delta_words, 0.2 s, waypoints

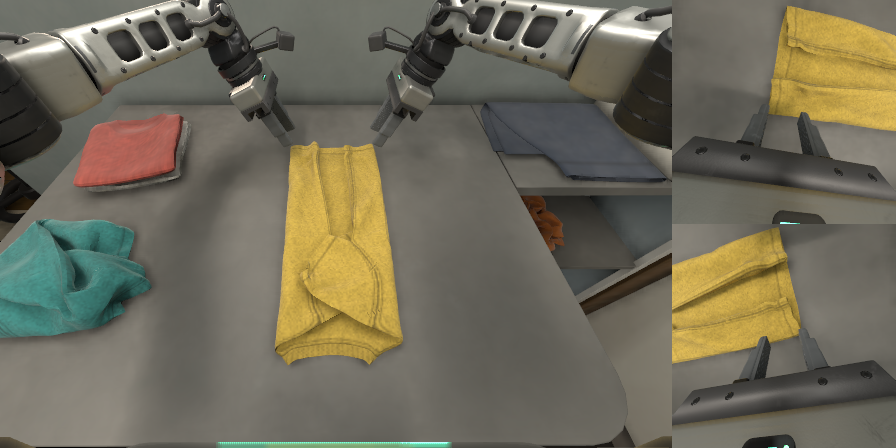R 85 330 482, -42 91 -1, -1 1 100, 41. L -98 330 482, 43 90 0, 0 0 -100, 41. Base. Head 0 53. Camera 1171, 0 80 61, 100 0 0

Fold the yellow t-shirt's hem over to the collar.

R left 16 down 20 away 6 tipaway 0 L right 16 down 21 away 6 tipaway 0 B500500500 E500500
